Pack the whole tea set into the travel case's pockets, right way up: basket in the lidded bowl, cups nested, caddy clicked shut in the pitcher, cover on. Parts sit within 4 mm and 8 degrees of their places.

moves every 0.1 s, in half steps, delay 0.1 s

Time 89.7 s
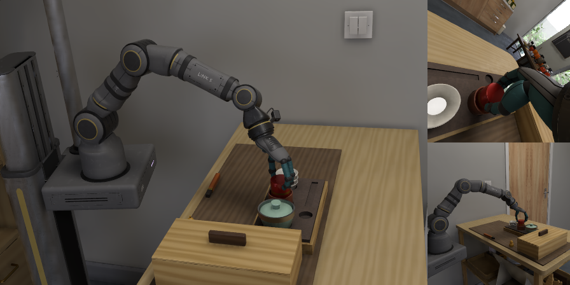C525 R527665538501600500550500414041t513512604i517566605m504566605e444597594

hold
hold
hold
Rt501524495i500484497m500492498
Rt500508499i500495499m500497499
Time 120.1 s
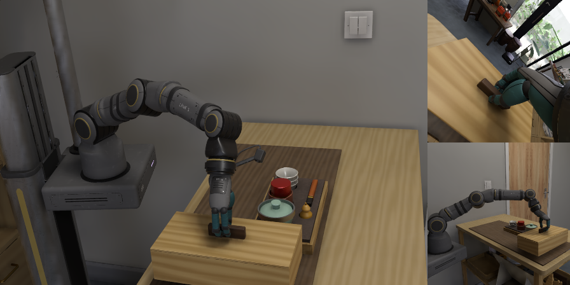C525 R493660485505600504472505404009t513529605i518551605m504550604e447616571

R510388517500464500500
R514400523500456500500
R518418525500452500500
R519432527500450500500
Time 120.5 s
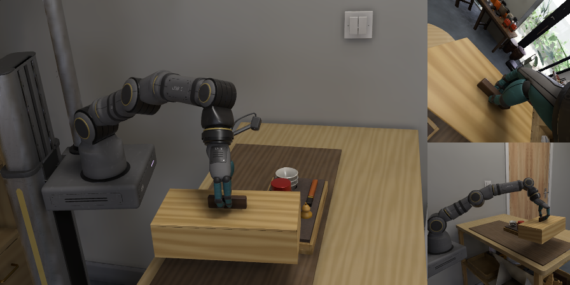C525 R494643487504600505488506401009t513529605i518551605m504550604e444614570

R521446528500448500500
R524456531500448500500
R525466534500448500500
R527474535500450500500
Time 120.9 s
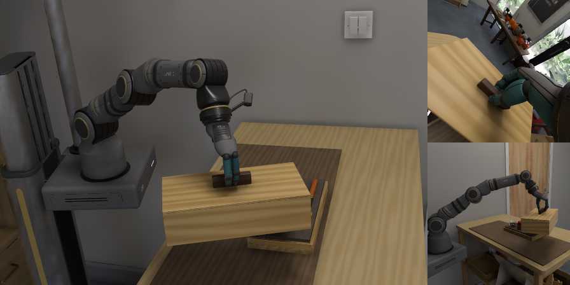C525 R498634492502600506516506401009t513529606i518551605m504550604e441608571

R529482540501448498500
R532488543501448498500
R538492550501448498500
R544496557500450500500
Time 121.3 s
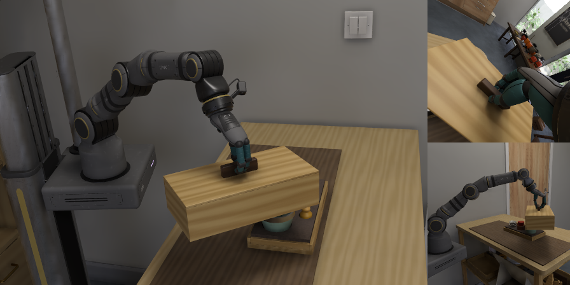C525 R502631498500600506543506410009t513529606i518551605m504550604e439604574

R549498564500450500500
R551498566500450500500
R552500569500448500500
R554500570500448500500
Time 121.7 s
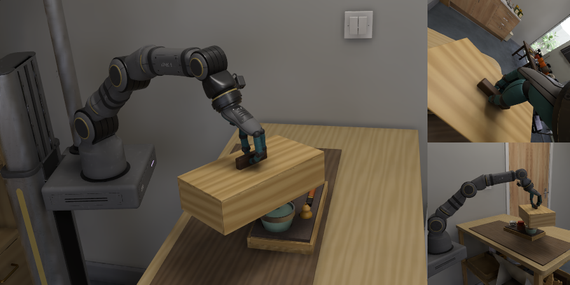C525 R510631507498600506567506426009t513529606i518551605m504550604e438601577

R556500575500448500500
R560500579501450498500
R566502588501450498500
R571508594501452498500
